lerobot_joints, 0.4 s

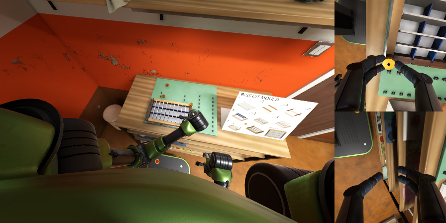R joints 0 -48 140 0 -109 0, 188 -221 831, 38 0 -93, 93 0 38, 31, tips 0 -25 145, 12 23 147, -12 23 146. L joints -53 6 111 -33 -92 -132, 390 -93 896, 0 0 -100, 100 6 0, 18, tips 0 17 145, 12 -19 146, -12 -18 147. Torso joints 628. Base. Camera 93 10 1614, 45 8 -89, 18 -98 0
{"right_j1.pos": -0.3, "right_j2.pos": -48.2, "right_j3.pos": 139.9, "right_j4.pos": 0.0, "right_j5.pos": -109.4, "right_j6.pos": 0.3, "right_grip.pos": 25, "right_thumb_x.pos": 0.0, "right_thumb_y.pos": -24.8, "right_thumb_z.pos": 145.3, "right_index_x.pos": 11.5, "right_index_y.pos": 23.3, "right_index_z.pos": 146.8, "right_middle_x.pos": -11.5, "right_middle_y.pos": 23.4, "right_middle_z.pos": 146.5, "left_j1.pos": -53.1, "left_j2.pos": 5.7, "left_j3.pos": 110.8, "left_j4.pos": -32.5, "left_j5.pos": -91.7, "left_j6.pos": -131.7, "left_grip.pos": 15, "left_thumb_x.pos": 0.0, "left_thumb_y.pos": 17.1, "left_thumb_z.pos": 145.1, "left_index_x.pos": 11.5, "left_index_y.pos": -19.1, "left_index_z.pos": 146.0, "left_middle_x.pos": -11.5, "left_middle_y.pos": -17.8, "left_middle_z.pos": 146.7, "t1.pos": 628.0, "forward.pos": 0.0, "left.pos": 0.0, "turn_left.pos": 0.0}

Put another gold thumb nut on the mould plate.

{"right_j1.pos": -0.3, "right_j2.pos": -48.1, "right_j3.pos": 139.9, "right_j4.pos": -0.1, "right_j5.pos": -109.5, "right_j6.pos": 0.3, "right_grip.pos": 25, "right_thumb_x.pos": 0.0, "right_thumb_y.pos": -24.8, "right_thumb_z.pos": 144.9, "right_index_x.pos": 11.5, "right_index_y.pos": 23.5, "right_index_z.pos": 147.0, "right_middle_x.pos": -11.5, "right_middle_y.pos": 23.9, "right_middle_z.pos": 147.1, "left_j1.pos": -52.9, "left_j2.pos": 5.4, "left_j3.pos": 110.3, "left_j4.pos": -32.3, "left_j5.pos": -90.7, "left_j6.pos": -131.4, "left_grip.pos": 3, "left_thumb_x.pos": 0.0, "left_thumb_y.pos": 7.2, "left_thumb_z.pos": 141.9, "left_index_x.pos": 11.5, "left_index_y.pos": -11.3, "left_index_z.pos": 143.4, "left_middle_x.pos": -11.5, "left_middle_y.pos": -9.0, "left_middle_z.pos": 143.7, "t1.pos": 628.0, "forward.pos": 0.0, "left.pos": -0.2, "turn_left.pos": 0.0}
